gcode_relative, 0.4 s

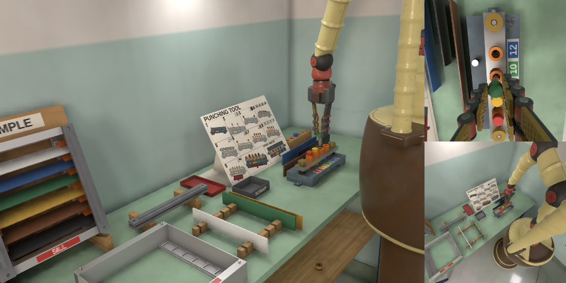R 492 -10 989, -1 0 -100, -94 -35 1, 20. Base. Camera -640 997 1483, 86 -40 -33, -44 -89 -7

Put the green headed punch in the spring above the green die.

G91 G1 X-1.3 Y0.0 Z-2.9 A0.0 B0.0 C0.0 S0.3
